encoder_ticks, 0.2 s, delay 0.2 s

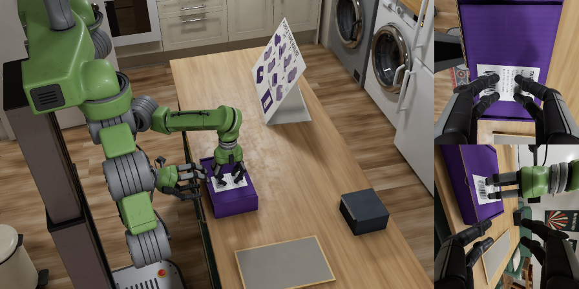R joints -92 -68 20 138 -25 -117 139, 305 -146 1043, 90 -7 -44, 43 -13 89, 50, tips 18 -33 147, 18 33 147, -18 33 147, -18 -33 147. L joints -40 -5 64 45 50 -134 -96, 422 -74 957, -2 0 -100, 99 -10 -2, 25, tips 18 21 147, 18 -20 147, -18 -20 147, -18 21 147. Torso joints 802. Base. Camera 59 -1167 2112, 22 72 -66, 94 -33 -5
1004,1279,2275,3616,1768,714,3625,50,18,-33,147,18,33,147,-18,33,147,-18,-33,147,1592,1991,2778,2561,2617,521,957,25,18,21,147,18,-20,147,-18,-20,147,-18,21,147,802,0,0,2048

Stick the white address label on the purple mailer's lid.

1007,1280,2274,3616,1765,718,3621,50,18,-32,147,18,33,147,-18,33,147,-18,-33,147,1562,1936,2829,2576,2635,498,1004,25,18,20,147,18,-20,147,-18,-19,147,-18,20,147,802,0,0,2048
